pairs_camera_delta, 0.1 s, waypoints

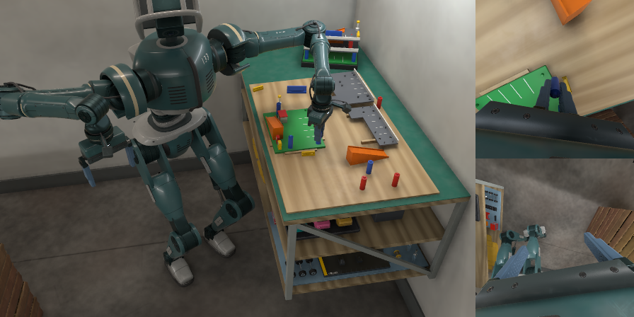R -345 36 1219, 4 75 66, -78 44 -45, 110. L 290 -81 1584, 5 76 65, -52 58 -63, 17. Base. Camera 1071, -4 -75 -66

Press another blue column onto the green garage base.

R: position x=+0 y=+0 z=+0 rotation rx=-0.1 ry=+0.0 rz=+0.0 | L: position x=+9 y=-10 z=+24 rotation rx=+0.8 ry=+4.2 rz=+4.3 grip=-17 | base forward=+0 left=+0 turn_left=+0.0
